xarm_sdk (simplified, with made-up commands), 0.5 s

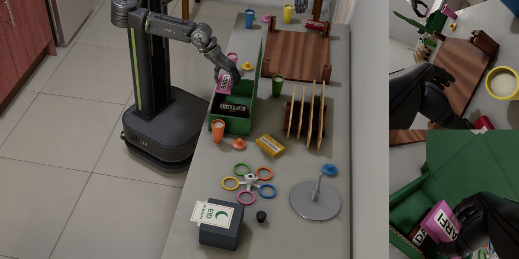R 596 -366 134, 6 -16 -99, 90 44 -1, 49, tips 13 9 105, 18 70 106, 3 70 105, -10 66 102, -23 66 92. L 541 326 108, 26 4 -97, -16 99 0, 74, tips 13 4 104, 18 -82 105, 3 -83 105, -11 -82 102, -23 -80 90. Base. Camera 1386 -1603 1257, -44 58 -68, 80 60 0
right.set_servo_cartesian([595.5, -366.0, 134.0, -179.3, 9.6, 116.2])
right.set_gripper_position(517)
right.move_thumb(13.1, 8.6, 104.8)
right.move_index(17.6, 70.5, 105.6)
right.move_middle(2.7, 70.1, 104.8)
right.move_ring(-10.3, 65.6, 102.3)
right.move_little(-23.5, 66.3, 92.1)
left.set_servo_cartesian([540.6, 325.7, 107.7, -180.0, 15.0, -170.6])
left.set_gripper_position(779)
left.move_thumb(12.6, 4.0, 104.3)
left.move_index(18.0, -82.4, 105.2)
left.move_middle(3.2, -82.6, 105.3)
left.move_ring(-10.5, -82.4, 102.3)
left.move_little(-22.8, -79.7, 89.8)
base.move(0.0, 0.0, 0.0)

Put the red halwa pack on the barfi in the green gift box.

right.set_servo_cartesian([642.2, -347.3, 127.3, -179.8, 10.0, 116.0])
right.set_gripper_position(362)
right.move_thumb(13.3, 20.6, 103.7)
right.move_index(17.6, 64.9, 105.6)
right.move_middle(2.7, 65.1, 103.8)
right.move_ring(-10.1, 65.1, 102.3)
right.move_little(-23.4, 67.0, 92.0)
left.set_servo_cartesian([601.0, 376.5, 80.4, -180.0, 16.7, -167.1])
left.set_gripper_position(778)
left.move_thumb(12.7, 3.9, 104.4)
left.move_index(17.9, -82.6, 105.1)
left.move_middle(3.2, -82.8, 105.3)
left.move_ring(-10.5, -82.6, 102.3)
left.move_little(-23.6, -82.6, 88.1)
